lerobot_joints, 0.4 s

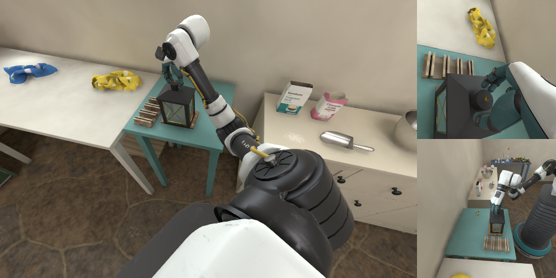R joints 40 32 109 33 -106 11, 532 -372 209, 0 -1 -100, 100 -1 0, 47, tips 15 16 124, 24 78 126, 6 78 125, -10 41 64, -21 38 58. Torso joints 310. Base. Head -47 51. Camera 73 -60 581, 38 -45 -81, -72 -69 4
{"j1.pos": 40.3, "j2.pos": 32.4, "j3.pos": 109.5, "j4.pos": 32.9, "j5.pos": -106.4, "j6.pos": 10.7, "grip.pos": 49, "thumb_x.pos": 15.1, "thumb_y.pos": 15.8, "thumb_z.pos": 124.0, "index_x.pos": 23.9, "index_y.pos": 77.5, "index_z.pos": 125.8, "middle_x.pos": 5.9, "middle_y.pos": 78.1, "middle_z.pos": 124.9, "ring_x.pos": -10.0, "ring_y.pos": 40.6, "ring_z.pos": 64.0, "little_x.pos": -21.2, "little_y.pos": 38.3, "little_z.pos": 58.1, "t1.pos": 310.4, "forward.pos": 0.0, "left.pos": 0.0, "turn_left.pos": 0.0, "pan.pos": -46.5, "tilt.pos": 51.3}

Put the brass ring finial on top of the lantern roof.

{"j1.pos": 42.9, "j2.pos": 39.1, "j3.pos": 107.2, "j4.pos": 41.3, "j5.pos": -105.6, "j6.pos": 9.9, "grip.pos": 37, "thumb_x.pos": 15.2, "thumb_y.pos": 21.7, "thumb_z.pos": 124.1, "index_x.pos": 23.8, "index_y.pos": 74.1, "index_z.pos": 125.0, "middle_x.pos": 5.9, "middle_y.pos": 75.9, "middle_z.pos": 124.9, "ring_x.pos": -10.0, "ring_y.pos": 40.9, "ring_z.pos": 65.5, "little_x.pos": -21.5, "little_y.pos": 39.7, "little_z.pos": 59.0, "t1.pos": 310.4, "forward.pos": 0.1, "left.pos": 0.0, "turn_left.pos": 0.0, "pan.pos": -46.5, "tilt.pos": 51.3}
